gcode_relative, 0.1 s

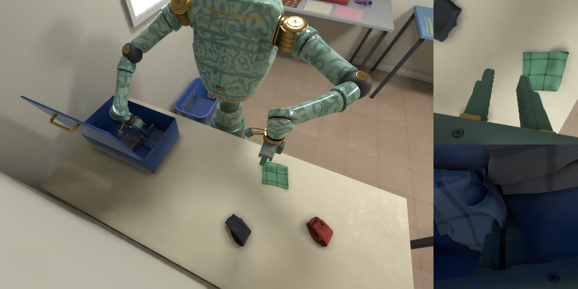R 414 -354 34, -20 30 -93, 1 -95 -31, 3. L 451 318 293, 8 0 -100, -100 0 -8, 27. Base. Camera 880 306 960, -51 -23 -83, -42 91 1

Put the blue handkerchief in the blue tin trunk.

T1 G91 G1 X0.0 Y-0.5 Z-2.3 A0.0 B0.0 C0.0 S1.6
